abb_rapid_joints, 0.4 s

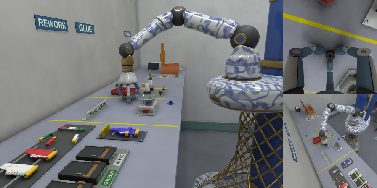R joints 61 64 52 88 -57 57 -127, 523 -248 5, 1 0 -100, -71 71 0, 34, tips 0 -25 133, 22 12 133, -21 13 133. Torso joints 525. Base. Camera 746 699 282, -28 -93 -25, -95 30 -4
MoveAbsJ [61.0,63.9,52.2,88.2,-57.3,57.2,-126.7], vmax, fine, tool0;
g_MoveTo 34.0;
Set_thumb [0.0,-25.3,132.8];
Set_index [21.5,12.1,132.7];
Set_middle [-21.5,12.7,132.7];
Set_torso [525.5];
Set_base [0.0,0.0,0.0];

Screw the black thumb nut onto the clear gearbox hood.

MoveAbsJ [60.9,64.3,51.8,88.5,-57.7,56.6,-126.3], vmax, fine, tool0;
g_MoveTo 32.6;
Set_thumb [0.0,-22.6,132.6];
Set_index [19.1,11.1,132.8];
Set_middle [-19.6,11.4,132.8];
